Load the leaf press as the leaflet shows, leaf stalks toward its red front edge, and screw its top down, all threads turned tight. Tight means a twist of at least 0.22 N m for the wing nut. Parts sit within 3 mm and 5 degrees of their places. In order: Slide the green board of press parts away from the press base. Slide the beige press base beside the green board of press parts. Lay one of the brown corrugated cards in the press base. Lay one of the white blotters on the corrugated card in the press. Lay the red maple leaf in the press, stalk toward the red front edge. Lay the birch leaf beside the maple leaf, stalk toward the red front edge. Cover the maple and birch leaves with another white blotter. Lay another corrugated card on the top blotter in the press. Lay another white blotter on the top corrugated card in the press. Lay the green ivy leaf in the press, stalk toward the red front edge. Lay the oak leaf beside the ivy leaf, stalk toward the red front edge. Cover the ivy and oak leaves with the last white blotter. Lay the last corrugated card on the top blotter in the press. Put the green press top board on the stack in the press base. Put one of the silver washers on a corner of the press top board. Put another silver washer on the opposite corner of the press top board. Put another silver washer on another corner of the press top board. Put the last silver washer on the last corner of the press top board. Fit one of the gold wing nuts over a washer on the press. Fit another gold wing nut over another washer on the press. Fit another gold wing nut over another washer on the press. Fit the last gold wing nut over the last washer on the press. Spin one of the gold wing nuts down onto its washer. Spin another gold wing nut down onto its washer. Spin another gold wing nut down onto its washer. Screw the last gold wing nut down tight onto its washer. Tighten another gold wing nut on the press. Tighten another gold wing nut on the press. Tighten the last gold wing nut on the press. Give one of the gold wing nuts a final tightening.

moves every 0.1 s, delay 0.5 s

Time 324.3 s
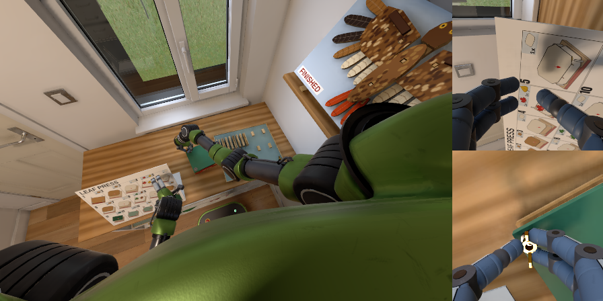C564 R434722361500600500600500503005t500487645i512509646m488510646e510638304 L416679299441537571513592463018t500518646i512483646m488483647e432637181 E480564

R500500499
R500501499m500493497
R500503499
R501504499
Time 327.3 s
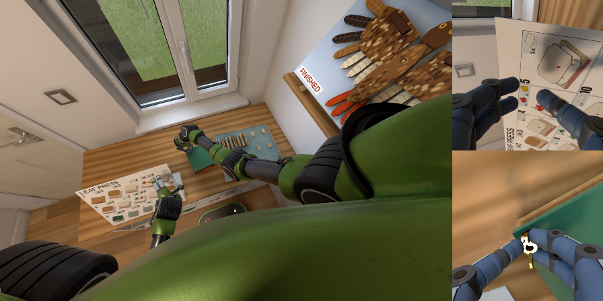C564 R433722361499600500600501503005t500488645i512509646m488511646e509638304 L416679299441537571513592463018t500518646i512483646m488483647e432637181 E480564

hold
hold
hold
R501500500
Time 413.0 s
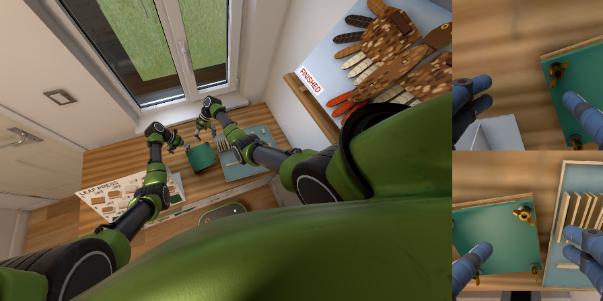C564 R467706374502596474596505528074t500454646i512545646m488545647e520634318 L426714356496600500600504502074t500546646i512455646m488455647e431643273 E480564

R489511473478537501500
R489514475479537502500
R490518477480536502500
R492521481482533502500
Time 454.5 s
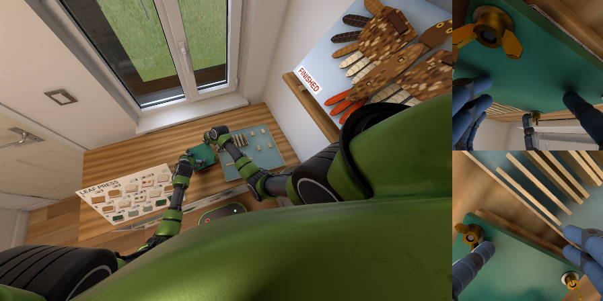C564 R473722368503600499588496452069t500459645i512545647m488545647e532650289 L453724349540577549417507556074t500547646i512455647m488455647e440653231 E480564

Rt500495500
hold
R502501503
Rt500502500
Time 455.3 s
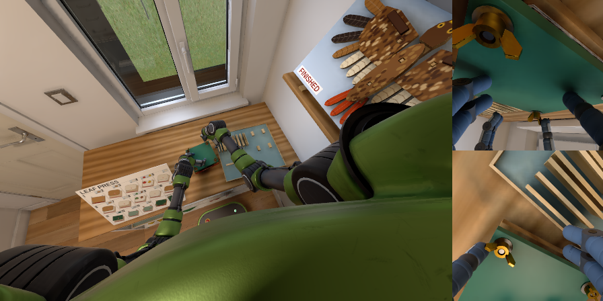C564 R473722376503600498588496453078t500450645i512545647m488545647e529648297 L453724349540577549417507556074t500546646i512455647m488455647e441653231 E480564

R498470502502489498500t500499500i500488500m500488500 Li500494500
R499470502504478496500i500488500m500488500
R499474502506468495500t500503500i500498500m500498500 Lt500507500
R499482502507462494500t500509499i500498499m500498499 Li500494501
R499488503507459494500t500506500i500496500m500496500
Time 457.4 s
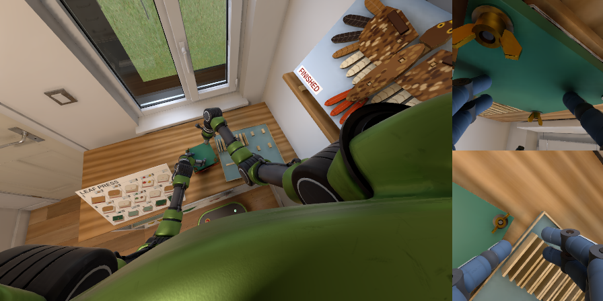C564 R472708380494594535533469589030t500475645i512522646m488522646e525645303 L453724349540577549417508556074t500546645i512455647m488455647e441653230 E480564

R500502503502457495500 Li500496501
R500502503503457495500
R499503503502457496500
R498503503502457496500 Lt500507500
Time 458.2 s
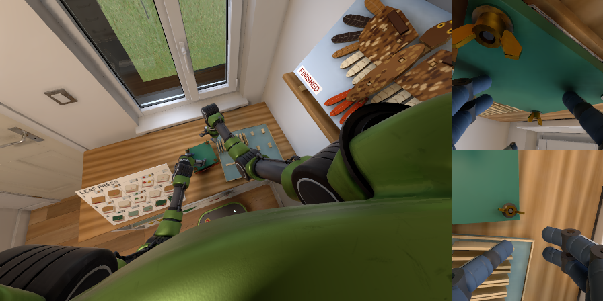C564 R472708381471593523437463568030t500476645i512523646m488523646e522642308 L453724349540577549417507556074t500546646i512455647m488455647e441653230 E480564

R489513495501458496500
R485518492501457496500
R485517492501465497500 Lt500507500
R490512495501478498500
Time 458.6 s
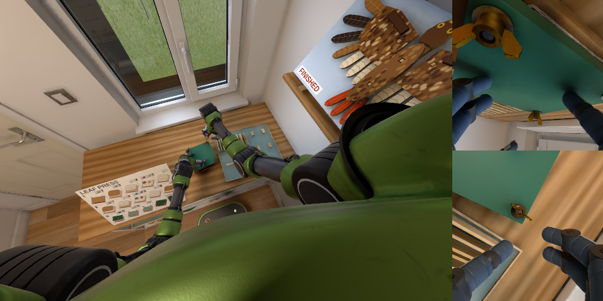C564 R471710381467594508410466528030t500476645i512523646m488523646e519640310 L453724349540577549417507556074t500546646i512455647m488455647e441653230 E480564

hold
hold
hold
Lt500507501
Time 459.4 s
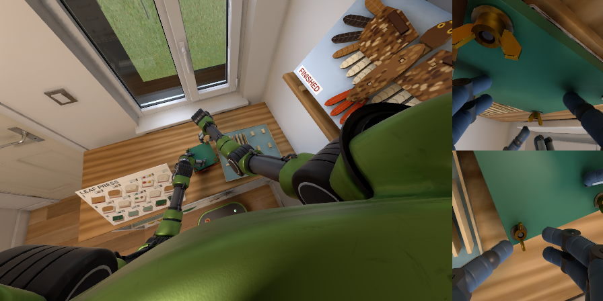C564 R466716378472596492408471475030t500476645i512523646m488523646e515638310 L453724349540577549418508556074t500546645i512455646m488455647e441653231 E480564

Li500497502
hold
hold
R501504501500499501500 Li500497501
R501507500
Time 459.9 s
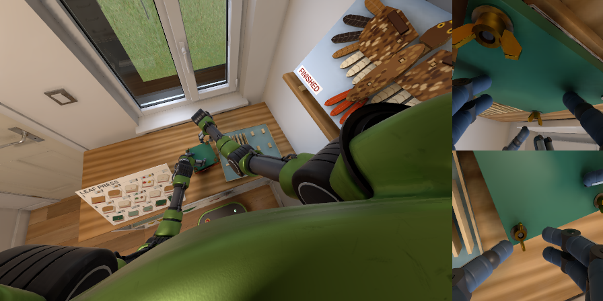C564 R466716377472596492408471475030t500476645i512523646m488523646e515638310 L453724349540577549417507556074t500546646i512455646m488455647e441653230 E480564

R501512500
R501514500500499500500
R501517501
R500517501
R500513501
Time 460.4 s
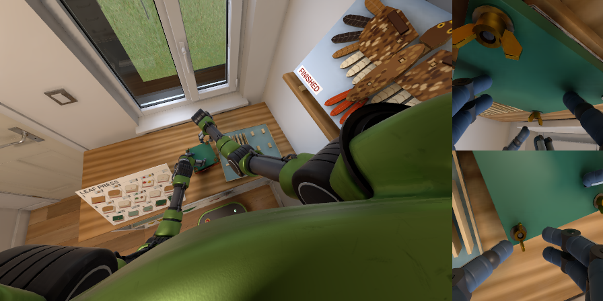C564 R466716377472596492408471475030t500476645i512523646m488523646e515638310 L453724349540577549417508556074t500546646i512455647m488455647e441653230 E480564

hold
hold
hold
R500501501t500504500i500496500m500497500
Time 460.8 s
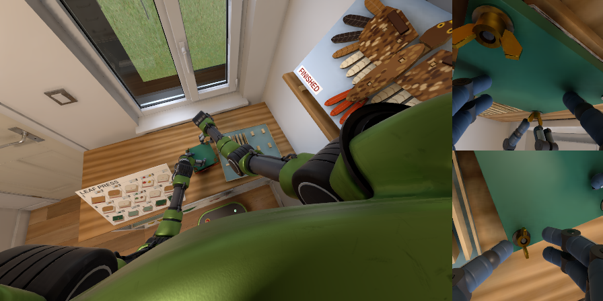C564 R466721377472596492408470474030t500476645i512523646m488523646e514637311 L453724349540577549417507556074t500546646i512455647m488455647e441653230 E480564

R500502502500501500500t500505500m500496500
Rt500505500i500495500
Rt500505500i500495500m500496500
Rt500501500i500495500m500496500
Rt500499500i500495500m500496500
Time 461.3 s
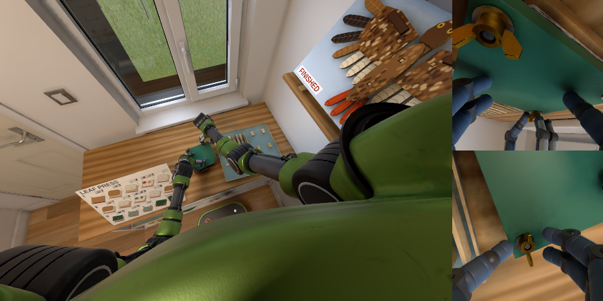C564 R466723377472596492408470474027t500478645i512522646m488522646e514637311 L453724349540577549417507556074t500546646i512455647m488455647e441653230 E480564

Ri500495500m500496500 Lt500506500
Rt500499500i500495500m500496500
Ri500495500m500496500
Ri500495500m500496500
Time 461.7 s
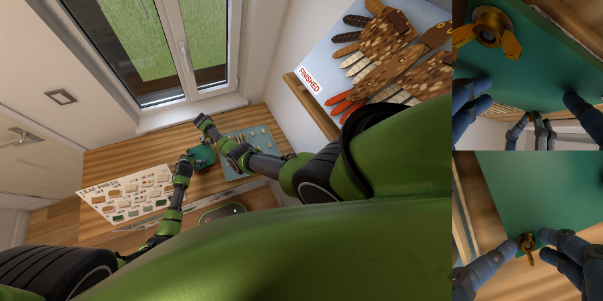C564 R466724377472596493408471474020t500481646i512517646m488518646e514637312 L453724349540577549417507556074t500546646i512455647m488455647e441653230 E480564

Ri500495500m500496500
Ri500495500m500496500
Ri500500499m500496500
R500501501499501500500i500501499m500498500
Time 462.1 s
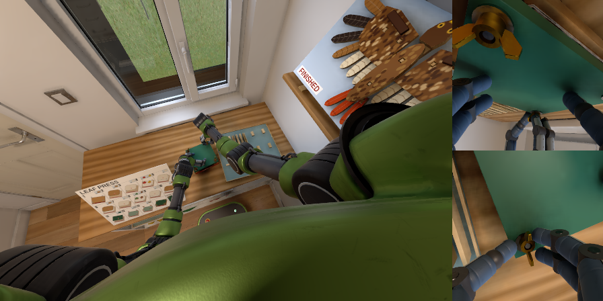C564 R466724377471596493408471474016t500480646i512512647m488514646e514637312 L453724349540577549417507556074t500546646i512455647m488455647e441653230 E480564

R500502500499508500500t500508497i500493497m500495498 Li500498501
R500502500500516500500t500518493i500485494m500488494
R500502499500522500500t500528486i500477489m500480489
R500501499500525500500t500530484i500477488m500478488
R500501498499526500500
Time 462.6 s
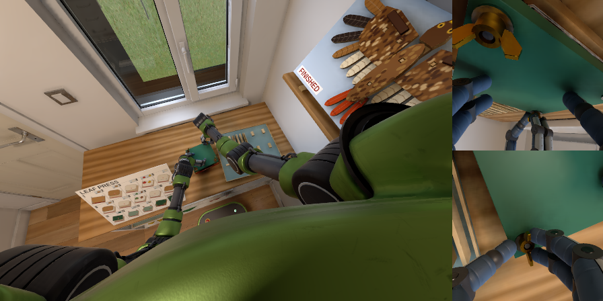C564 R466724377471596492408470475014t500479646i512510647m488510647e514637312 L453724349540577549417507556074t500546645i512455647m488455647e441653231 E480564

R500500501500499500500 Li500500501
Lt500504500
hold
Rt500524488i500478488 Li500501501
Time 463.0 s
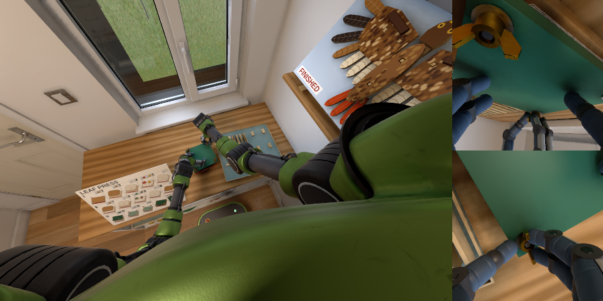C564 R466724378471596500404471497011t500480645i512507646m488510647e513637312 L453724349540577549417507556076t500548645i512453646m488455647e441653230 E480564

Rt500518492i500477488 Lt500503501
Lt500502501
R500502500500504501500i500477487 Li500502502
R500502500500509501500i500476487
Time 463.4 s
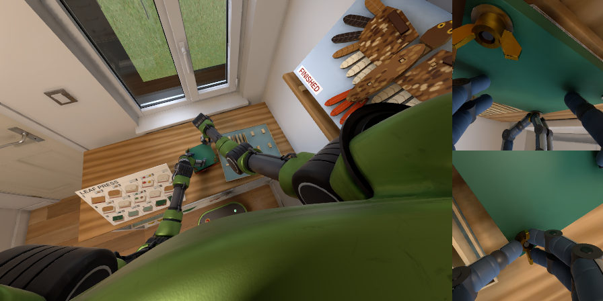C564 R466723378472596500404472492000t500491640i512507646m488508646e513637312 L453724349540577549417507556077t500548645i512453646m488455647e441653230 E480564

R500502500500513501500 Lt500499501i500502501m500501500
R500502500499515501500 Lt500494500i500505500m500504500
R500502500499515501500 Lt500491500i500507500m500506500
R500502500500515501500 Lt500491500
R500502499500515501500 Lt500492500m500502500
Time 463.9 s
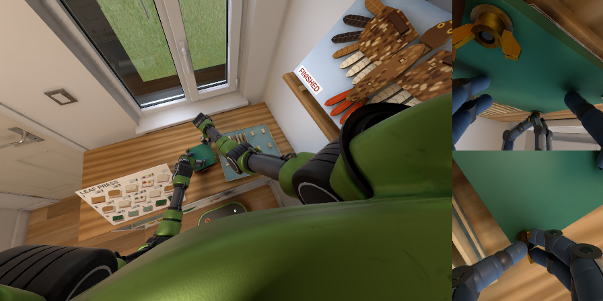C564 R466723378472596500404472496000t500491641i512508647m488508646e513636312 L453724349540577549417507556077t500548645i512453646m488455647e441653230 E480564

R500502499500516501500 Lt500494501i500507501m500499500
R500502500500516501500 Lt500496501i500506501m500497500
R500502500500516501500 L502516495
R500502500500515501500 Lt500497501i500505501m500497500
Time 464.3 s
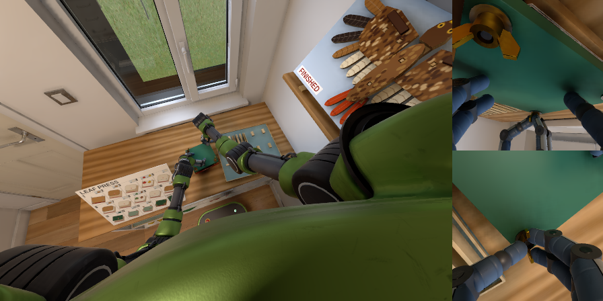C564 R466723378472596505405472512000t500491641i512507647m488509646e513636312 L453724349540577549417507556074t500547645i512452646m488460647e441653230 E480564

R500502500500515501500
R500502500500516501500 Lt500498500
R500502500500516501500 Li500504501m500499500
R500502500500516501500 Lm500499500
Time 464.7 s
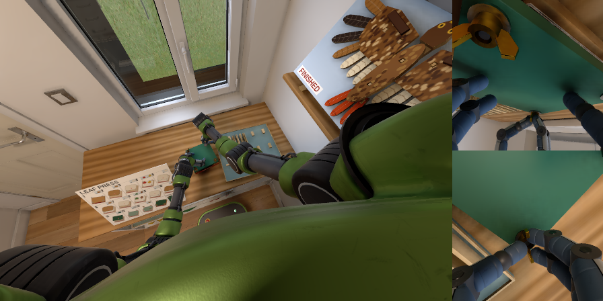C564 R466723377474596510408472528000t500491641i512507647m488509647e513636312 L453724349540577550417507556074t500547645i512452646m488459647e441653230 E480564

R500502500500515501500 L501516496
R500502500500516501500 Lt500498501
R500502500500516501500i500477487m500477487 Lm500499500
R500502500500516501500
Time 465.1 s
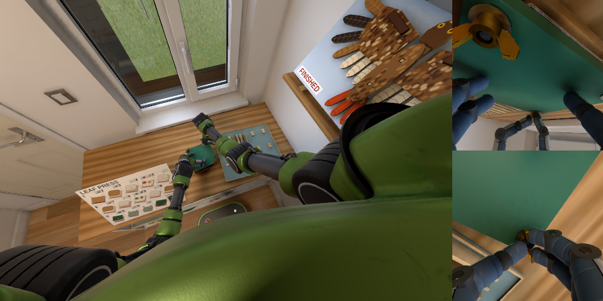C564 R466723377475596514413472541000t500491641i512507647m488509647e513636312 L453724349540577550417507556075t500547645i512452646m488457647e441653230 E480564

R500502500500515501500
R500502500500515501500
R500502500500516501500
R499502500501516501500
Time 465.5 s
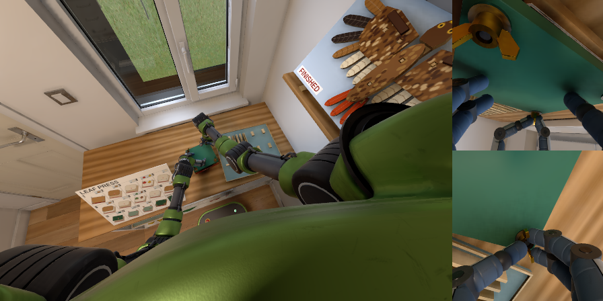C564 R466723377478596518422472556000t500491641i512507647m488509647e513636313 L453724350540577549417507556076t500547645i512452646m488456647e441653231 E480564

R499502500501516501500
R499502500501516501500
R499502501500516501500
R500502501500516501500
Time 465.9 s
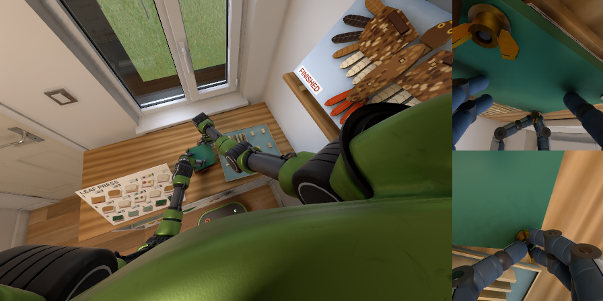C564 R466723377482596521434472570000t500491641i512507647m488509647e513636313 L453724349540577549417507556076t500547645i512452646m488456647e441653231 E480564

R499502501500515501500
R499502501501515501500
R499502501501516501500
R499502501501516501500
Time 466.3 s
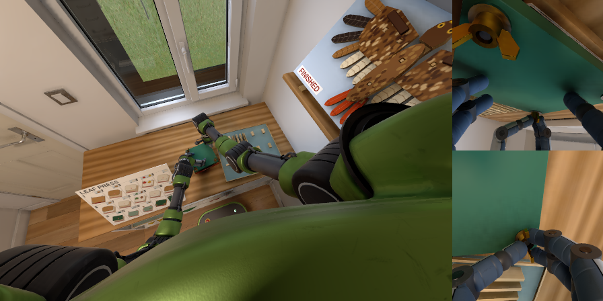C564 R466723377486596525448472580000t500491641i512507647m488509647e513636313 L453724350540577549417507556076t500547645i512452645m488456647e441653231 E480564

R499502501501516501500
R499502501501516501500
R499502501501516501500
R499502501501516501500
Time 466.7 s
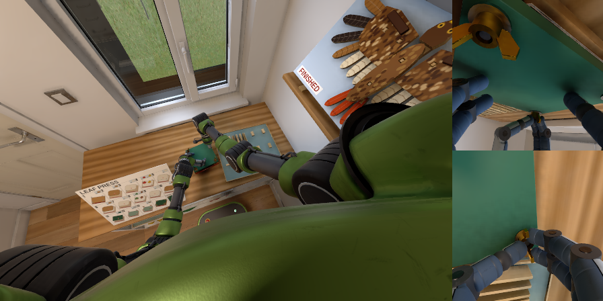C564 R466723377490596526460472587000t500491641i512507647m488509647e513636313 L453724350540577549417507556076t500547645i512452645m488456647e441653231 E480564

R499502501501516500500
R499502501501516500500
R499502502501516500500
R499502502501516501500
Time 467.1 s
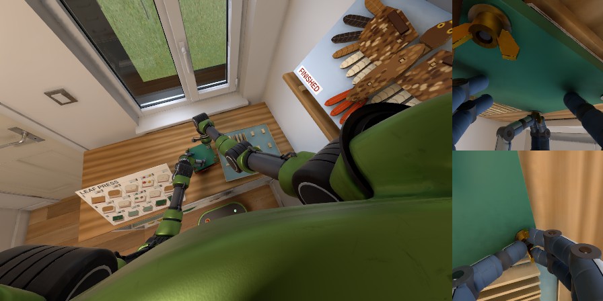C564 R466723377495596528478472593000t500491641i512507647m488509647e513636313 L453724350540577549417507556076t500547645i512452645m488456647e441653231 E480564

R499502502501516501500
R499502502501516501500t500518491i500479488
R499502502501516501500
R499502502501514501500
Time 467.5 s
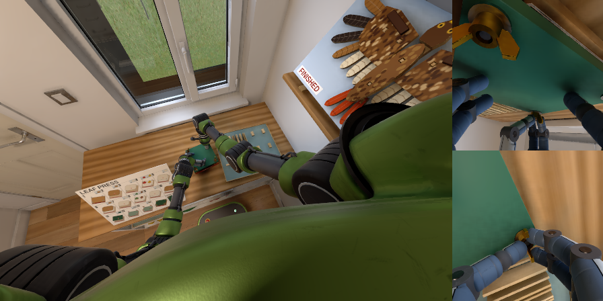C564 R466723377500596529494472596000t500491641i512507647m488509647e513635313 L453724350540577549417507556076t500547645i512452645m488456647e441653231 E480564

R500502502501510500500
R500502502501508500500
R500502502501506500500
R500502502501506500500
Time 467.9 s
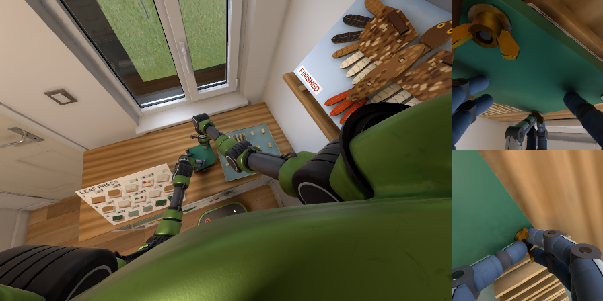C564 R466723377505596528511472595000t500491641i512507647m488509647e513635313 L453724350540577549417507556076t500547645i512452645m488456647e441653231 E480564

R500502502501506500500
R500502502501506500500
R500502502501506500500
R500502502501506500500
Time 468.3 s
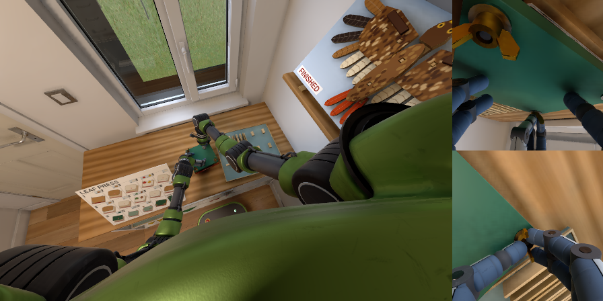C564 R466723377508596527520472594000t500491641i512506646m488509647e513635313 L453724350540577549417507556076t500547645i512452645m488456647e441653231 E480564

R500502502501506500500
R500502502501506500500
R500502502501506500500
R500502502501509500500
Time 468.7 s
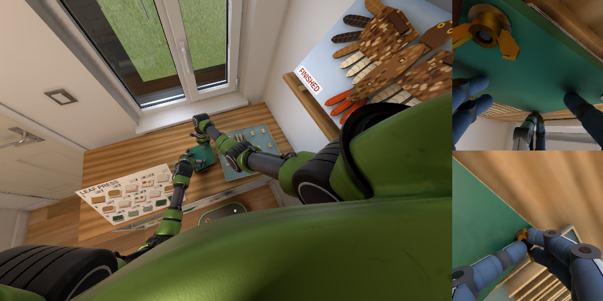C564 R466723377509596527526472593000t500491641i512506646m488509647e513635313 L453724350540577549417507556076t500547645i512452645m488456647e441653231 E480564

R500502502501512500500
R500502502501514500500
R500502502502515500500
R500502502502516500500
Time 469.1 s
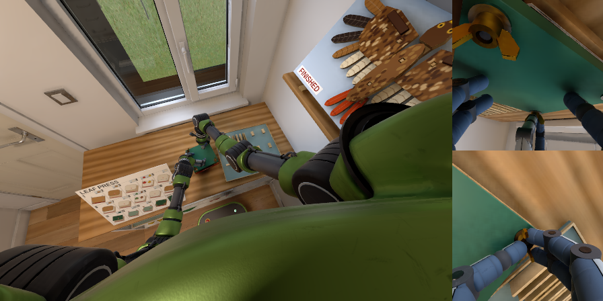C564 R465723377511596526531472591000t500491641i512506646m488509647e513635314 L453724350540577549417507556076t500547645i512452645m488456647e441653231 E480564

R500502502501517500500
R500502502501517500500
R500502503501516500500m500476486
R500502502501516500500
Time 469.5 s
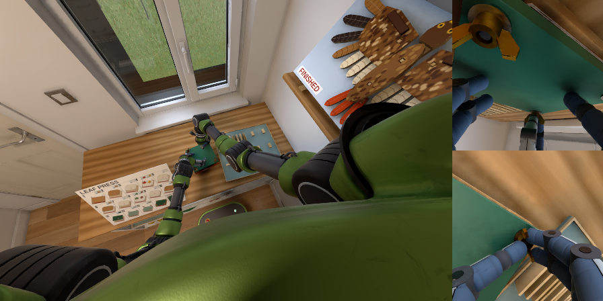C564 R465723377514596524543472586000t500491641i512506646m488509647e513635314 L453724350540577549417507556076t500547645i512452645m488456647e441653231 E480564

R500502503501516500500i500480490
R500502503501516500500
R500502503501516500500
R500502503501516500500
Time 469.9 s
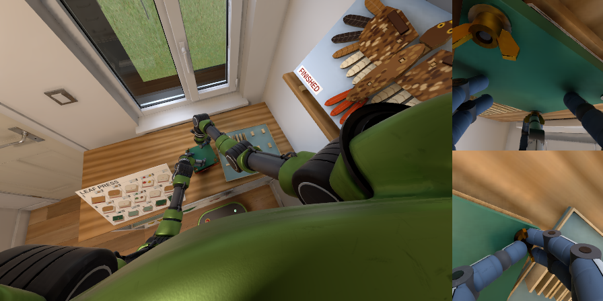C564 R465723377518596522557472577000t500491641i512506646m488509647e513635313 L453724350540577549417507556076t500547645i512452645m488456647e441653231 E480564

R500503503501517500500
R500503502501517500500
R500503502501517499500t500518490i500480488m500477487
R501503502501516499500
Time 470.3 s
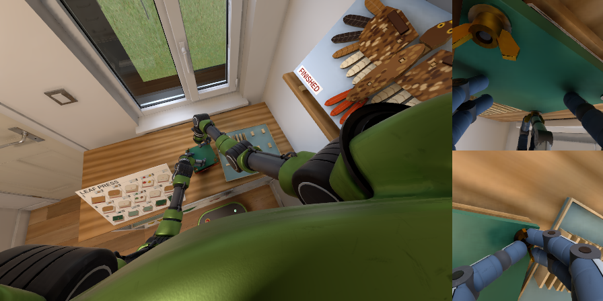C564 R465723377521596519568472568000t500490641i512505646m488510647e513635313 L453724350540577549417507556076t500547645i512452645m488456647e441653231 E480564

R501503502501516499500
R501503502501516500500
R501503502501516500500
R501503502500516499500
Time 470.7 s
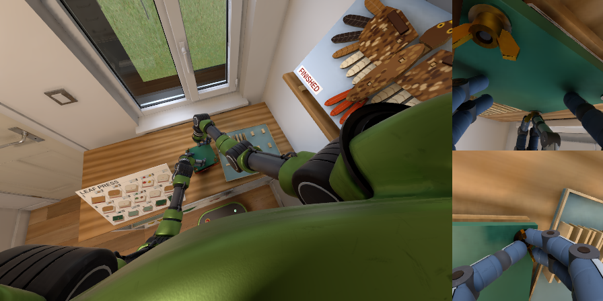C564 R465723377524596515579472555000t500491641i512505646m488510647e513636313 L453724350540577549417507556076t500547645i512452645m488456647e441653231 E480564

R501502502500517499500
R501502502500517499500
R501502502501517500500
R501503502501516500500
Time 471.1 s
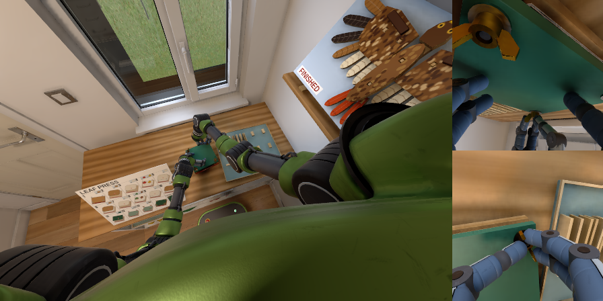C564 R465723377526596511587472540000t500491640i512504646m488512647e513636313 L453724350540577549417507556076t500547645i512452646m488456647e441653231 E480564

R502503502500516499500
R502503501500514499500
R500501501500500500500
hold
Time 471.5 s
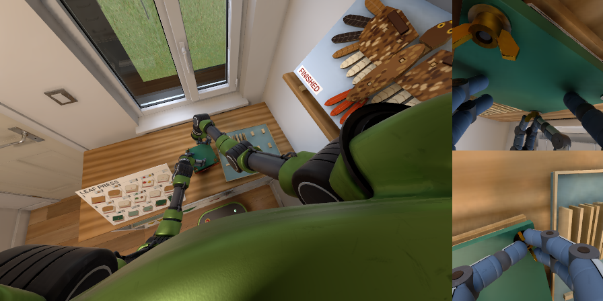C564 R465723377528596506593471525001t500491640i512504645m488513648e513636313 L453724350540577549417507556076t500547645i512452646m488456647e441653231 E480564

Rt500517492i500484491
hold
hold
Ri500484491m500474487
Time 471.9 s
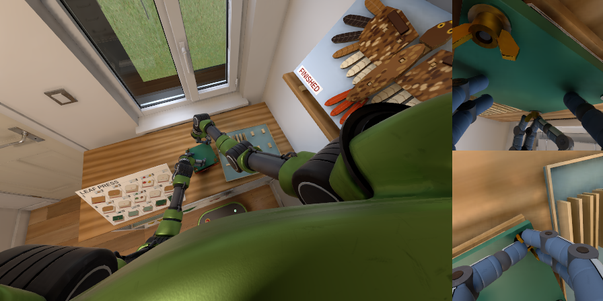C564 R465723378528596502595472511000t500491640i512501644m488515648e513636313 L453724349540577549417507556076t500547645i512452646m488456647e441653231 E480564

R501501500500498499500t500508497i500492496m500487495 L502511495t500499501
R501501500500495499500t500499500i500500499m500500501 L502504495t500500501i500503501m500498500
R501501500500493499500t500498500i500502500m500502500 L501491496t500501501i500501501m500497500
R501501499500492500500t500497501i500503500m500503500 L501480496
R501498499501492500500t500495501i500503500m500504499 L501478497
R501493498501493500500t500486504i500514501m500510499 L501484498
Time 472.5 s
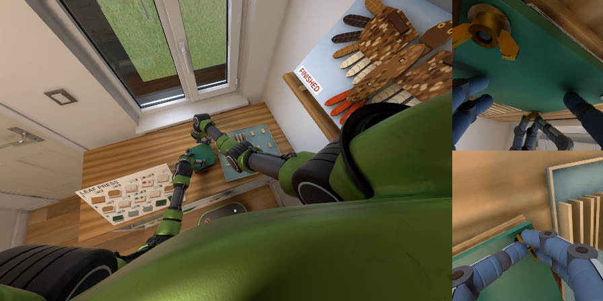C564 R465723378527596504595472516000t500491640i512502645m488515648e513636313 L453724349540577549417507556076t500547645i512452646m488456647e441653230 E480564

R501482499t500481505i500517501m500507499
R501472499t500486504
R501476499t500495502i500509501m500501499
R501486499t500502501
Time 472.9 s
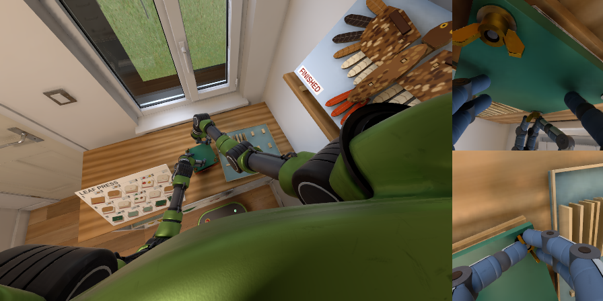C564 R465723376527596506593472525004t500490640i512505645m488517648e514636311 L453719347540579548417508555078t500548646i512453646m488454647e441653227 E480564

Rt500503501
hold
Ri500501500m500499500
hold
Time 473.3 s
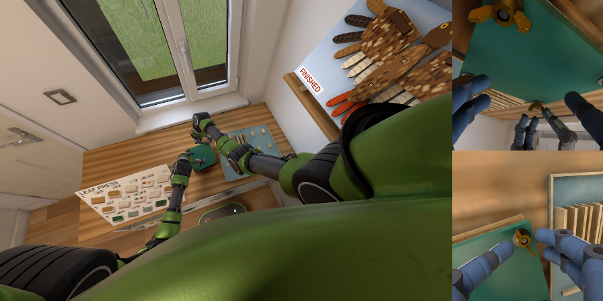C564 R465717377527596508592472528031t500474644i512520646m488524648e516638309 L453718347540579547417509555078t500548646i512453647m488453647e441653227 E480564

hold
hold
R501499498
hold
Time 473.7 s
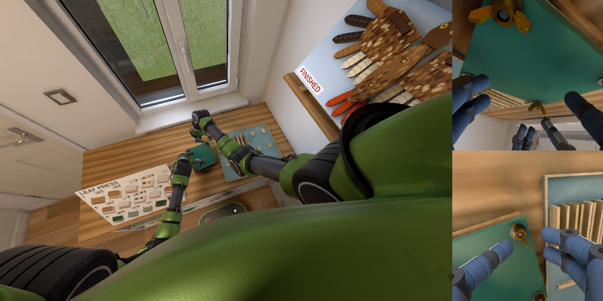C564 R465715376527596507592472528030t500476646i512522647m488524647e516638309 L453718347540579547417509555078t500548646i512453647m488453647e441653227 E480564

hold
R500499498
hold
hold
hold
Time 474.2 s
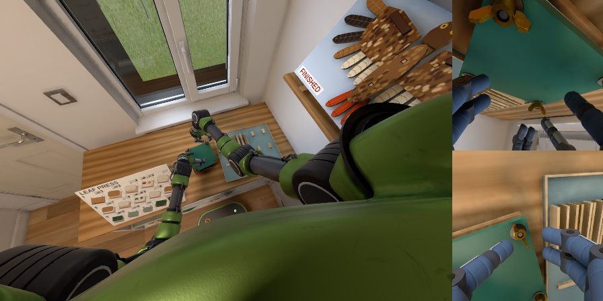C564 R465715376527596507592472528030t500476646i512523647m488523647e516638308 L453718347540579547417509555078t500548646i512453647m488453647e441653227 E480564

hold
R498487495492510505500t500492500i500508500m500508500 L494483501500487495500t500492500i500509500m500508500
R496476489485520510500t500483500i500516500m500517500 L489467504499474491500t500489500i500512500m500512500
R495474484480528513500t500479500i500521500m500521500 L487458504499464486500t500489500i500512500
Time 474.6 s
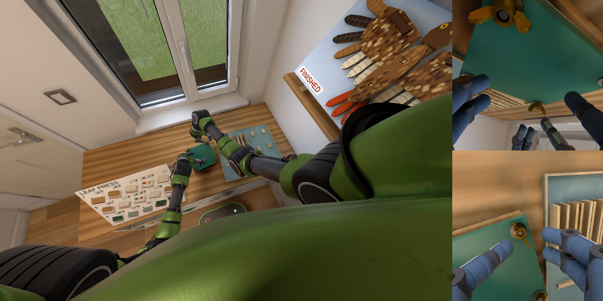C564 R465715376527596507592472528030t500476646i512523647m488523647e516639308 L453718347540579547417509555078t500548646i512453647m488453647e441653227 E480564

R496482480478530512500t500484500 L489462503500461484500t500488500i500512500m500512500
R496491479478531511500 L492471500501461482500t500488500i500512500m500512500
R496496478477532511500 L494478498502461481500t500488500i500512500m500512500
R496500477477532510500 L496485496502462481500t500492498i500506499m500506499
R496502477477532510500 L497490494503463480500t500497500i500502500m500503500
R496503478477532510500 L498493493504463480500t500493498i500505499m500505499
